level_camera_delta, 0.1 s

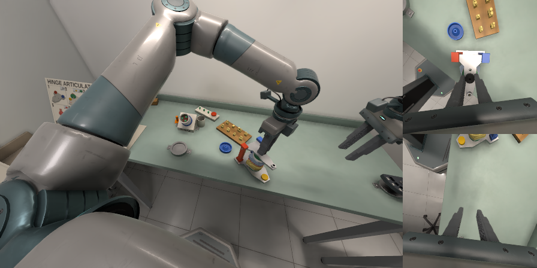R 518 392 279, -1 100 1, 18 0 98, 38. L 242 423 311, 0 100 0, 81 0 58, 26. Base. Head 25 47. Camera 563, 0 73 68, 100 0 0

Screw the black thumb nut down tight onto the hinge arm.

R500500500 L500512500500500500474 B500500500
